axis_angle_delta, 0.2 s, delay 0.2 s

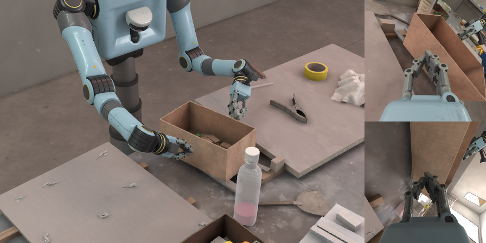R 629 -172 119, 0 80 -59, -28 57 77, 0. L 592 93 125, 62 -71 -33, -56 -70 45, 0. Camera 1729 -1117 1254, -63 53 -57, 63 77 2

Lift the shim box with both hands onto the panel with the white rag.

right position: 0.0 3.0 0.0; rotation: -0.82 0.57 0.02 0.9; gripper: 0.0
left position: 0.6 -3.3 -0.7; rotation: -0.80 0.60 0.03 0.9
